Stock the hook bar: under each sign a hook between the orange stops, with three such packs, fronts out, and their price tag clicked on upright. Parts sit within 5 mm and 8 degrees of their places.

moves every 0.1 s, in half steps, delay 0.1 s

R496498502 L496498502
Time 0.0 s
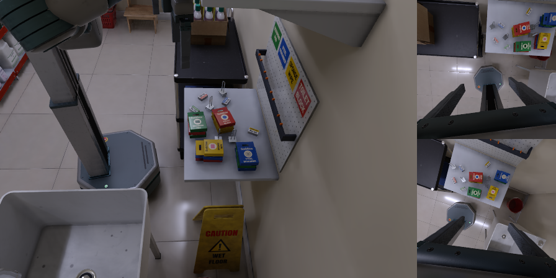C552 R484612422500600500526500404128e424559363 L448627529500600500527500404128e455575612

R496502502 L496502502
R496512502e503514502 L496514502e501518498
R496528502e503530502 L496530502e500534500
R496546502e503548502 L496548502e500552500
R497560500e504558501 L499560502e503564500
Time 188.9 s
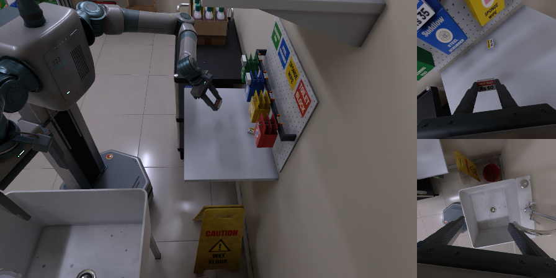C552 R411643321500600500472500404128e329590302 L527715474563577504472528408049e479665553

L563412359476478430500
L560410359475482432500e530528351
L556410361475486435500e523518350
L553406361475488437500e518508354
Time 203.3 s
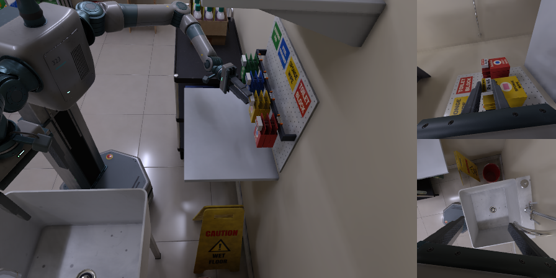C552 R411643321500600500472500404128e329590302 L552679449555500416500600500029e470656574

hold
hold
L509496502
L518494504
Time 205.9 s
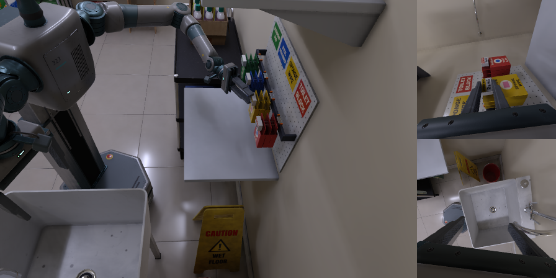C552 R411643321500600500472500404128e329590302 L554678449555500417500600500029e470656573

hold
hold
L493498502
L486498504
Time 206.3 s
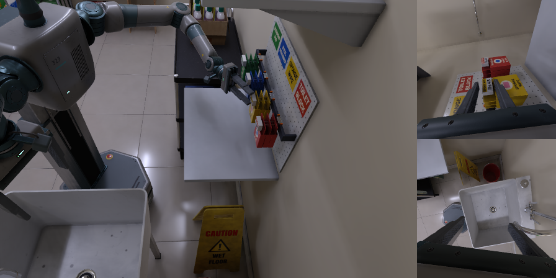C552 R411643321500600500472500404128e329590302 L553678449555500417500600500044e470656573

L463494504
L429490503e487480523
L391484496e484464530
L358480490e482450536
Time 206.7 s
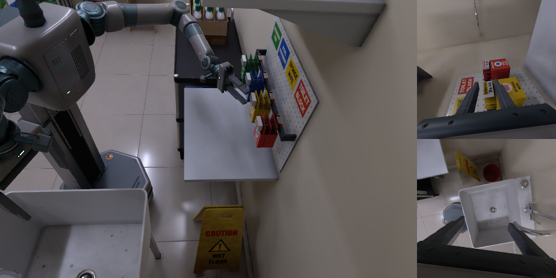C552 R411643321500600500472500404128e329590302 L545677449555500417500600500044e467653577

L345478487500500500511e482454532
L352478488e485466526
L382482491500500500540e490478515
L421488494500502500540
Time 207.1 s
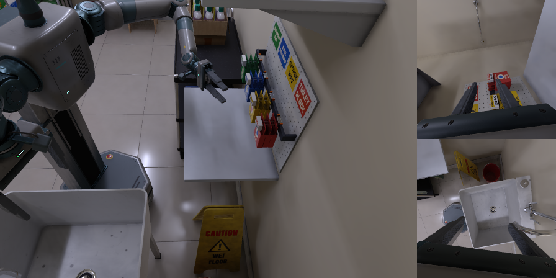C552 R411643321500600500472500404128e329590302 L521674447556500417500600500085e465647582

L457494497500502500515
hold
L492498501
hold
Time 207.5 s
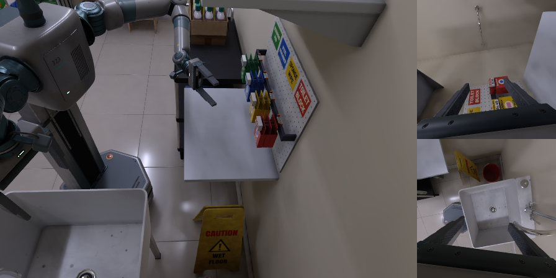C552 R411643321500600500472500404128e329590302 L516673447555500417500600500100e464646582

hold
hold
hold
hold
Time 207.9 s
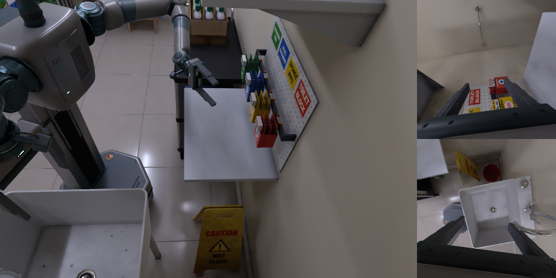C552 R411643321500600500472500404128e329590302 L516673447555500417500600500100e464646582

hold
hold
hold
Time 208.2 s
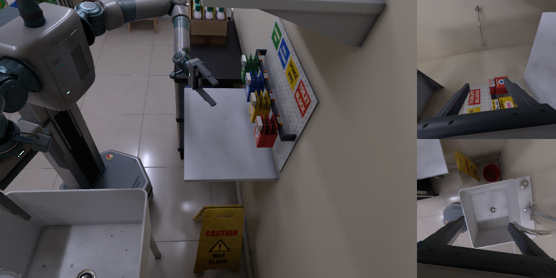C552 R411643321500600500472500404128e329590302 L516673447555500417500600500100e464646582

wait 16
L497498500
done
